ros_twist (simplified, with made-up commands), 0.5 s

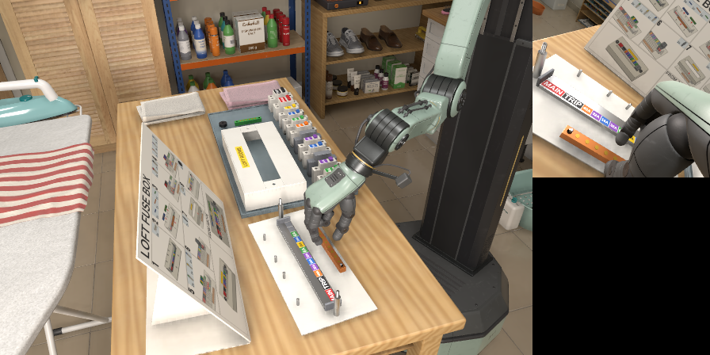R 680 108 43, 6 1 -100, 94 -34 5, 12, tips 20 34 148, 21 78 150, 8 52 89, -13 49 79. Base. Camera 1196 627 735, -46 -66 -59, -80 60 -5

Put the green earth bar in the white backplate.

twist: {linear: {x: -0.059, y: -0.179, z: 0.093}, angular: {x: 0.00, y: 0.01, z: -0.51}}
gripper: {position: 0.011}
thumb: {thumb_x: 0.000, thumb_y: 0.000, thumb_z: 0.000}
index: {index_x: 0.000, index_y: 0.000, index_z: 0.000}
middle: {middle_x: -0.002, middle_y: 0.000, middle_z: 0.002}
ring: {ring_x: 0.000, ring_y: 0.000, ring_z: 0.000}
cmd_vel: {linear: {x: 0.000, y: 0.000}, angular: {z: 0.000}}
